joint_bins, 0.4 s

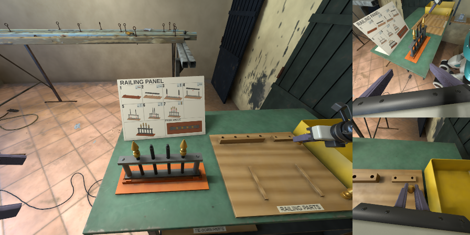R joints 63 78 -74 82 -102 45 -167, 567 -562 66, 57 -7 -82, -11 -99 0, 21. L joints 99 123 -85 130 126 -71 -47, 303 351 231, 42 -56 -71, -80 -61 0, 128. Torso joints 346. Base. Camera 156 -1 526, 78 -1 -63, -1 -100 0

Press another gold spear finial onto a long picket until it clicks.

138 138 139 181 121 153 142 1 128 128 128 128 128 128 128 255 128 128 128 128
